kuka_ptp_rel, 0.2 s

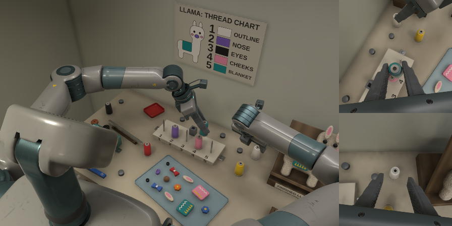R joints 82 48 -87 111 -126 88 88, 684 -310 103, 45 -21 -87, -42 -91 0, 57. L joints 91 15 -90 88 -91 62 3, 668 -113 154, 16 -45 -88, -94 -34 1, 32. Torso joints 681. Base. Camera -134 -248 921, 71 25 -65, 32 -95 -1

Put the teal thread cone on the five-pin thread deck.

R: PTP_REL {A1 0.04, A2 -0.07, A3 -0.04, A4 0.01, A5 0.00, A6 0.06, A7 0.06}
L: PTP_REL {A1 -0.98, A2 -1.72, A3 -0.31, A4 -1.65, A5 -0.20, A6 -0.81, A7 -2.06}
L: GRIP(21.9)
